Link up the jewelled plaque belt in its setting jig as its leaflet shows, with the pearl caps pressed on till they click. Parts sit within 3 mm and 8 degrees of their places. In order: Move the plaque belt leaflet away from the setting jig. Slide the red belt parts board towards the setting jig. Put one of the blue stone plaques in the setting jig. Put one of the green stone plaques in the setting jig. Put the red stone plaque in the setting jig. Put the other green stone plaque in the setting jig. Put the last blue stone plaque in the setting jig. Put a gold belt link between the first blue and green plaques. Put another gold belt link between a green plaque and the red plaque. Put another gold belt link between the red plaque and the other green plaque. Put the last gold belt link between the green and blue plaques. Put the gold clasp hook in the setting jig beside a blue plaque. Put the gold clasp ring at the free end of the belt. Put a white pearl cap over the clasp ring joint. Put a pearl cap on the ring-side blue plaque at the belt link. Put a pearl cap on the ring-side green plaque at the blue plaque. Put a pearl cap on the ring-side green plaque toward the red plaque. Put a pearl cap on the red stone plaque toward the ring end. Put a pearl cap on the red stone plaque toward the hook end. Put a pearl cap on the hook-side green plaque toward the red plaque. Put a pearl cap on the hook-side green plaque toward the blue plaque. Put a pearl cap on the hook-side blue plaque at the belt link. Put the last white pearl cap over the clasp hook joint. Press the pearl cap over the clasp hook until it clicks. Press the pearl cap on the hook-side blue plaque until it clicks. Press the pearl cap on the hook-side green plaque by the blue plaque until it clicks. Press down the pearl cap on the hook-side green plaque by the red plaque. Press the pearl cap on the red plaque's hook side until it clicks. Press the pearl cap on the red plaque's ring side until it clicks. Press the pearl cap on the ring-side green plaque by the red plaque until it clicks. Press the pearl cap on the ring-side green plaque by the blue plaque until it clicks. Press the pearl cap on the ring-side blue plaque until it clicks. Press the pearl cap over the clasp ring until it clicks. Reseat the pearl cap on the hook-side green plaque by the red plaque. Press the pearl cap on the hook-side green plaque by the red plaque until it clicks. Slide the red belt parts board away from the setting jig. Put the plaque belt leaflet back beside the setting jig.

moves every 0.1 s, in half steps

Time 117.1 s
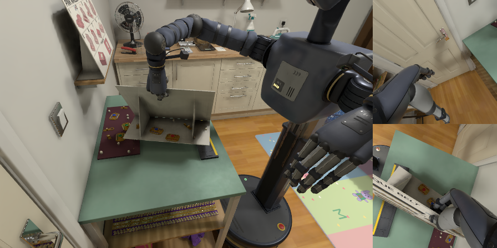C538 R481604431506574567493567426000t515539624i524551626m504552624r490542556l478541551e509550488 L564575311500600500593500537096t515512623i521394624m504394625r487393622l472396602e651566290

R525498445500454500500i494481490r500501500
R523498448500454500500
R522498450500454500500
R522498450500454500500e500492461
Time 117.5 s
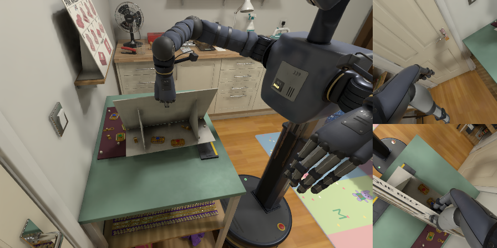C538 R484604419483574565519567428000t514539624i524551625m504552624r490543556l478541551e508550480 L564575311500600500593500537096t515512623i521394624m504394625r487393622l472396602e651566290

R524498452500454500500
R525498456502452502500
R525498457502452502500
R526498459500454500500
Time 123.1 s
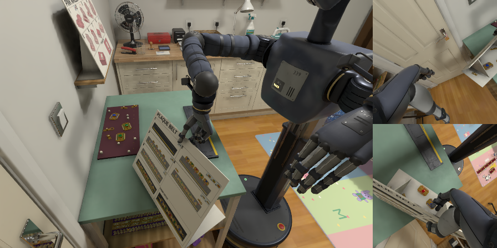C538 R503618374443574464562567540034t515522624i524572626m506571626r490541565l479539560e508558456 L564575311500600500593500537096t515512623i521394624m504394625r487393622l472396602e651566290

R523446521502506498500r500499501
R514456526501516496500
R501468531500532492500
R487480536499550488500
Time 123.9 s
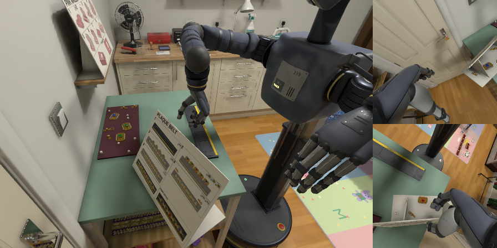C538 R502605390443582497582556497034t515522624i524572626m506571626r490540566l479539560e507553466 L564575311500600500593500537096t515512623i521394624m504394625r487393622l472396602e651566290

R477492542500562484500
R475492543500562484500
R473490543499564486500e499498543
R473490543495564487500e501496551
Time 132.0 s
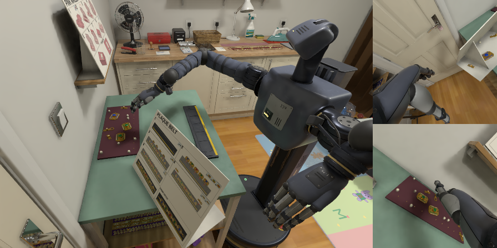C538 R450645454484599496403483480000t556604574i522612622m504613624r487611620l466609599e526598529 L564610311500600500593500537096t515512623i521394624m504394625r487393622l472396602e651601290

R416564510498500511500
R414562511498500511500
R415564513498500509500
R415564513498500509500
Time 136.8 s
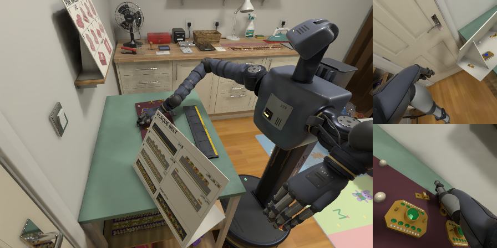C538 R452683473470595494407469481000t556604574i522612622m504614624r487614619l466609599e537613538 L564610311500600500593500537096t515512623i521394624m504394625r487393622l472396602e651600290

R535490509i497494502r498488504
R509474504501500494500r499488504
R494446499502500489500i499500500m500500499r500491503e501476504
R489424498501502487500i501504499r502499501e498470502
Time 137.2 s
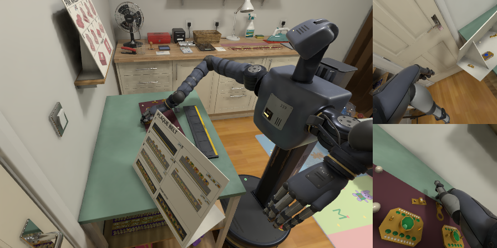C538 R455678474474596495406473480000t556604574i520607624m504613625r486602623l466609599e539610541 L564610312500600500593500537096t515512623i521394624m504394625r487393622l472396602e651600290

R491424498502502489500i502505498r502507498
R496440499502500489500r501509497
R498466498
R498488500502500498500
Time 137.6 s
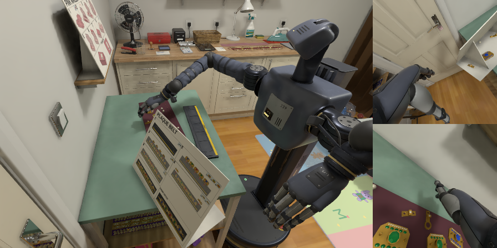C538 R454665474480598495404480481000t556604574i521608623m504613624r487609621l466608599e539606541 L564610311500600500593500537096t515512623i521394624m504394625r487393622l472396602e651600290

hold
hold
hold
R500494500e500492500 L500492500e500494500
R500482500e500480500 L500480500e500482500
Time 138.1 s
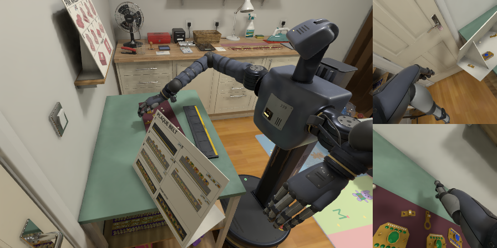C538 R454665474481598496404480480000t556604574i521608623m504613624r487610621l466609599e539606541 L564610311500600500593500537096t515512623i521394624m504394625r487393622l472396602e651600290

R500466500e500468500 L500468500e500468500
R500456500e502460502 L502456500e496462499
R500452502e502458502 L502452500e493460497
R500452500e502458502 L500454500e496458499
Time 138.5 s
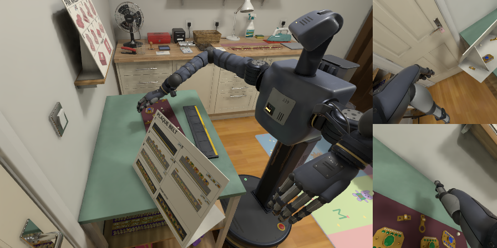C538 R454656474480598496404480480000t556604574i521608623m504613624r487610621l466608599e539598541 L564601311500600500593500537096t515512623i521394624m504394625r487393622l472396602e650593290

R500454500e500456500 L498454500e498456498
R500456500e500454500 L500456502e500454500
R500456500e500454500 L500456502e500454500
R502454500e500454500 L500454500e500454500
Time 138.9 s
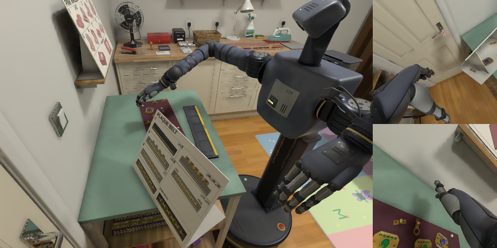C538 R454646474481598496404480480000t556604574i521608623m504613624r487610621l466608599e539588541 L564591312500600500593500537096t515512623i521394624m504394625r487393622l472396602e650583290

R500454500e500454500 L500452500e500454500
R500456500e500454500 L500456500e502454500
R500454500e500454500 L500456500e502454500
R500454500e500454500 L500454500e502454500
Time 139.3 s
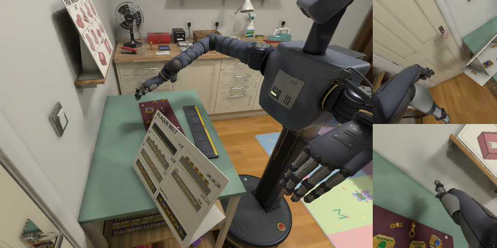C538 R454637474481598496404480480000t556604574i521608623m504613624r487610621l466608599e539579541 L564582312500600500593500537096t515512623i521394624m504394625r487393622l472396602e650573290

R500462500e500454500 L500460500e506454501
R500474500e498462498 L500474500e511460502
R500488500 L500488500
R500496500
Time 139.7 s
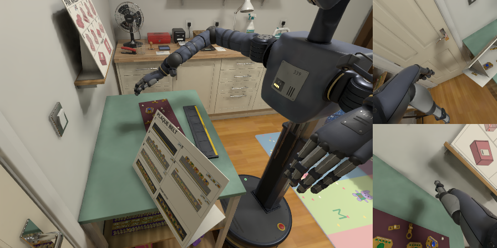C538 R454630474481598496404480480000t556604574i521609623m504613624r487610621l466608599e539571541 L564575312500600500593500537096t515512623i521394624m504394625r487393622l472396602e651565290

hold
hold
hold
Rt499500501
Rt507495504i500502499m500496501
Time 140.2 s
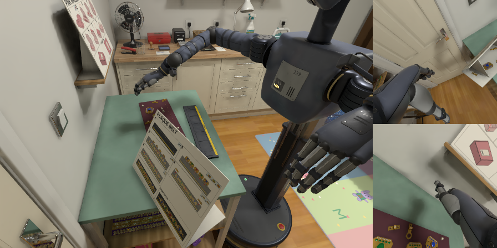C538 R454630474481598496404480480000t555603575i521609623m504613624r487610621l466608599e539571541 L564575311500600500593500537096t515512623i521394624m504394625r487393622l472396602e651566290

Rt521473517i497501499m500476500r500484502l500495503
Rt517443535i495498500m500447484r500455494l503470509
Rt488418544i495498500m502439459r502435467l509439494
Rt443408532m502458453r503448449l512437465
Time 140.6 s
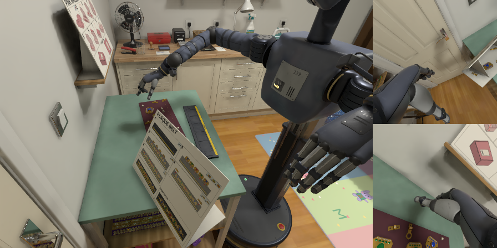C538 R454630474481598496404480480024t566537617i516602625m505551597r488552603l473561604e539571541 L564575311500600500593500537096t515512623i521394624m504394625r487393622l472396602e651566290

Rt444437515r503475457l506462454
Rt466467501r501495479l506490468
Rt488488497m500499496r501499493
Rt494495499r500501495l501501496
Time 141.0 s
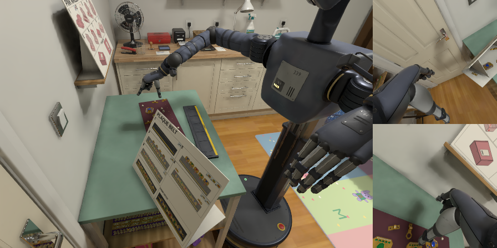C538 R454630474481598496404480480068t520489624i516602625m506544576r490539570l478537563e539571541 L564575311500600500593500537096t515512623i521394624m504394625r487393622l472396602e651566290

R498508509500500498500t495511500i499492500l501502497
R494520526499502496500i499489500
R490538545501504494500t500514501
R486552558502506491500t500513500i500490499
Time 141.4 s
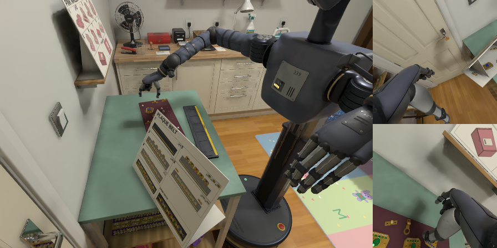C538 R453636481484599497403484482050t515502624i515590625m506543575r490540567l479539560e540572541 L564575311500600500593500537096t515512623i521394624m504394625r487393622l472396602e651566290

R482560567502508489500t500513500i500488500
R481562570502508489500t500511500i500487500
R483562569502506489500t500511500i500487500
R483562569502506489500t500510500i500488500
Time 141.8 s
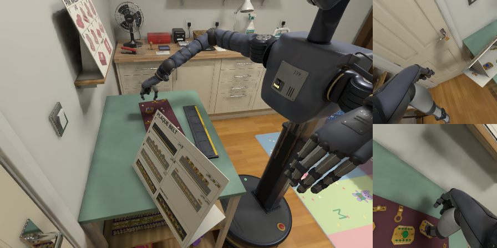C538 R449648494491600498401491487030t515515624i515577625m506543575r490540567l479539560e540574541 L564575311500600500593500537096t515512623i521394624m504394625r487393622l472396602e651566290

R483560569502508491500t500509500i500495500
R482560567502508491500t500507500i500496500
R484552559500506492500t500502500i500497500
R488540546501504494500t500499500i500499500e485504487
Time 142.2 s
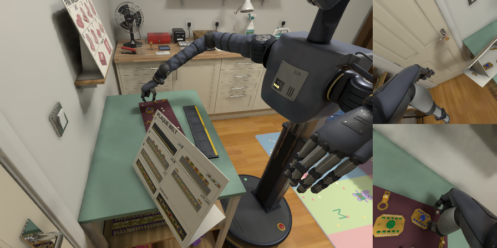C538 R446661509499600499400499492018t515524624i515569625m506543575r490540567l479539560e537576539 L564575312500600500593500537096t515512623i521394624m504394625r487393622l472396602e651566290

R492522528t501508498i501491498m500500498r500500498l500500499
R496506511502502500500t500502500i500499500m500501500r500500499
Rt501508499i501493499m500500499r500500499
Rt499497501i499503501m500500501r500500501
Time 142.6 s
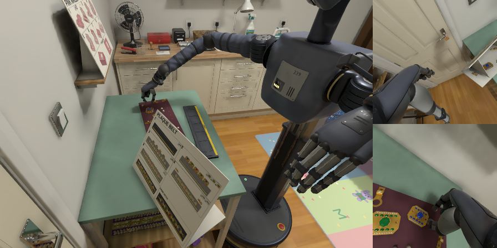C538 R445663511500600500400500493010t516529624i516565625m506543573r490540565l479539559e536576538 L564575311500600500593500537096t515512623i521394624m504394625r487393622l472396602e651566290

R500500500l500500501
R501512494
R500530484
R499542478
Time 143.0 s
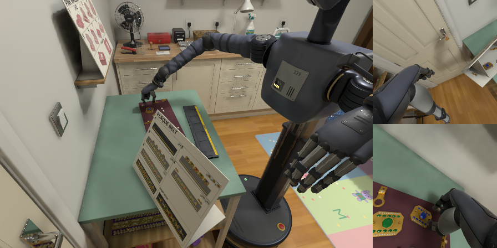C538 R445667509500600500400500493015t515525624i515568625m506543574r490540566l478539560e534578536 L564575312500600500593500537096t515512623i521394624m504394625r487393622l472396602e651566290

R498542482
R500536490
R502530498
R502522498
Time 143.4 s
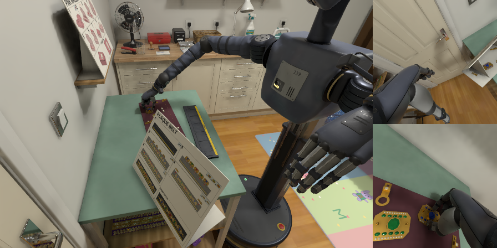C538 R445674507500600500400500493016t514525624i515568625m506543574r490540566l478539560e532581533 L564575311500600500593500537096t515512623i521394624m504394625r487393622l472396602e651566290

hold
R500506502500500498500t501501500 L500500500
hold
hold
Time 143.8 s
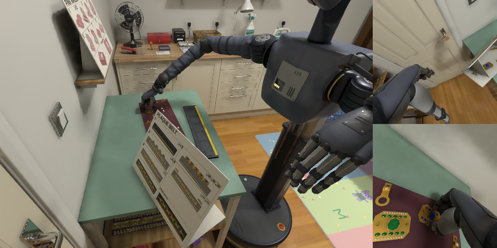C538 R445675507501600500400501493016t515525624i515568625m506543574r490540566l478539560e531582533 L564575311500600500593500537096t515512623i521394624m504394625r487393622l472396602e651566290

hold
Rt500505500i500495500
R500504500
Rt500505500i500499500
R500500500
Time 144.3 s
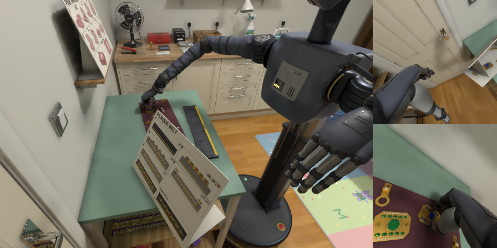C538 R445674507500600500400500493013t514527625i515567626m506543574r490540566l478539560e531582533 L564575311500600500593500537096t515512623i521394624m504394625r487393622l472396602e651566290

R502476502t501506498i501492498m500500499r500500499l500500499
R506452501t501509497i501488497m500500497r500500497l500500497
R539446500500498502500t501508498l501500497
R575462496500496500500t501506498i501493498m500500497r500500497
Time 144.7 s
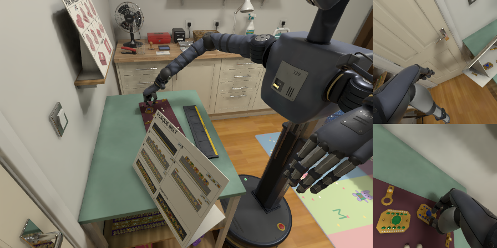C538 R450666507500600500400500492000t516536622i516557623m506543571r490540564l479539557e536578538 L564575311500600500593500537096t515512623i521394624m504394625r487393622l472396602e651566290

R600480496500494500500t499498502i499502502m500500503r500500502l500500502
R609494494500494500500t499497502
R611500494498494498500t499498502i499502502l500500502
R611500494498492498500t500503501i500497501
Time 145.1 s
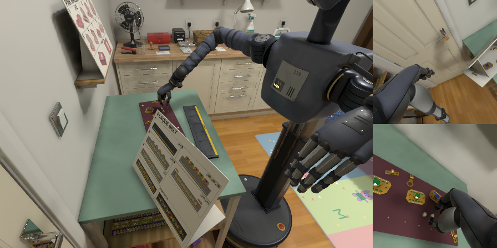C538 R470664506500600500401500489002t515534624i516559625m506543574r490540566l478539559e550573548 L564575312500600500593500537096t515512623i521394624m504394625r487393622l472396602e651566290

R591500494t500504500i501495500
R548502495t500505500i501494500
Rt500505500i501494499
Rt500504500
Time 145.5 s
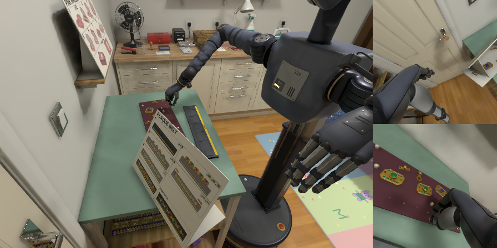C538 R482664505500600500401500486000t515539625i517553626m506543574r490540566l479539559e557570551 L564575311500600500593500537096t515512623i521394624m504394625r487393622l472396602e651566290

Rt500503500
Rt501506498i501493498m500500499r500500499
Rt501505498i501494498m500500497r500500497l500500497
R496498501t500503499i500495499r500500498l500500498
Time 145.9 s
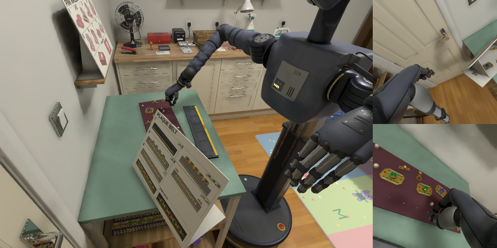C538 R482665505500600500401500486000t515540624i517551625m506543573r490540564l479539558e557570551 L564575312500600500593500537096t515512623i521394624m504394625r487393622l472396602e651566290

R476498503500502500500t500498499i500502500m500500499
R452498507500504500500t500490500i499512501m500500501r500500502l500500502
R431496511500504500500t500486500i498519501m500500502
R417496514500506500500i499514500
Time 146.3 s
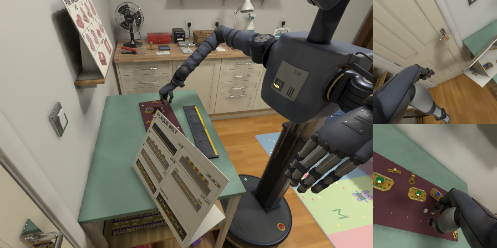C538 R471664507500600500401500489009t515530624i515565626m506543573r490540565l478539559e552572549 L564575312500600500593500537096t515512623i521394624m504394625r487393622l472396602e651566290

R411496516500506500500i499507499
R413496515500506502500
R415494515500506502500
R421496513502506502500
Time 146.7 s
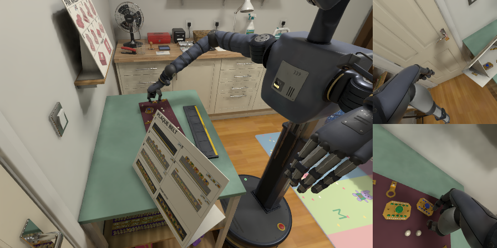C538 R455663510500600499400500493015t515526624i515568625m506543574r490540566l478539559e542576543 L564575311500600500593500537096t515512623i521394624m504394625r487393622l472396602e651566290

R439496510
R459498507500504500500
R480498504
hold
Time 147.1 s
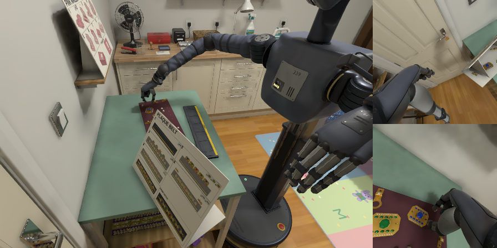C538 R445663511501600499400500495015t515526624i515568625m506543574r490540566l478539559e536578538 L564575311500600500593500537096t515512623i521394624m504394625r487393622l472396602e651566290

hold
hold
R500520490
R500540480
